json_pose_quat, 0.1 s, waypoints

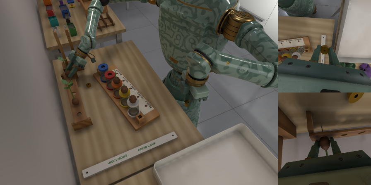R 651 -344 82, 75 -4 -66, 5 100 0, 35. L 450 308 261, 0 0 -100, 46 89 0, 27. Base. Camera 869 508 821, -43 -49 -76, -75 67 -1
{"right": {"position": [0.651, -0.344, 0.082], "rotation": [0.415, 0.022, 0.909, -0.010], "gripper": 0.035}, "left": {"position": [0.450, 0.308, 0.261], "rotation": [0.000, 0.238, 0.971, -0.001], "gripper": 0.027}, "base": [0.000, 0.000, 0.000]}

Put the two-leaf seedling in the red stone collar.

{"right": {"position": [0.652, -0.344, 0.116], "rotation": [0.413, 0.023, 0.911, -0.010], "gripper": 0.033}, "left": {"position": [0.449, 0.307, 0.261], "rotation": [0.001, 0.239, 0.971, -0.002], "gripper": 0.019}, "base": [0.000, 0.000, 0.001]}
